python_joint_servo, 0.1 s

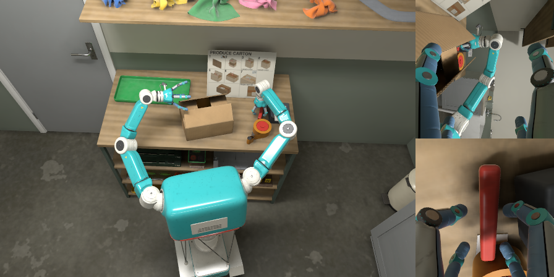R joints 120 82 -94 76 -72 103 0, 525 -458 50, -2 -7 -100, -95 -32 5, 62, tips 0 -37 123, 38 0 123, 0 38 123, -38 0 123. L joints 105 43 -35 71 -52 63 15, 533 -5 292, 0 -98 -20, 71 -14 69, 126, tips 0 73 124, 73 0 123, 0 -72 124, -73 0 123. Torso joints 191. Base. Camera -605 119 1642, 53 -11 -84, -21 -98 0
right.servo_j([2.099, 1.428, -1.637, 1.329, -1.264, 1.791, -0.005])
right.gripper.move(0.062)
right.move_thumb(0.000, -0.037, 0.123)
right.move_index(0.038, 0.000, 0.123)
right.move_middle(0.000, 0.038, 0.123)
right.move_ring(-0.038, 0.000, 0.123)
left.servo_j([1.834, 0.743, -0.609, 1.242, -0.916, 1.106, 0.258])
left.gripper.move(0.126)
left.move_thumb(0.000, 0.073, 0.124)
left.move_index(0.073, 0.000, 0.123)
left.move_middle(0.000, -0.072, 0.124)
left.move_ring(-0.073, 0.000, 0.123)
torso.move(0.191)
base.move(0.000, 0.000, 0.000)

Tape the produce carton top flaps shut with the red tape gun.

right.servo_j([2.069, 1.441, -1.638, 1.362, -1.267, 1.754, 0.007])
right.gripper.move(0.044)
right.move_thumb(0.000, -0.033, 0.122)
right.move_index(0.030, 0.000, 0.122)
right.move_middle(0.000, 0.030, 0.122)
right.move_ring(-0.030, 0.000, 0.122)
left.move_index(0.072, 0.000, 0.123)
left.move_ring(-0.073, 0.000, 0.124)
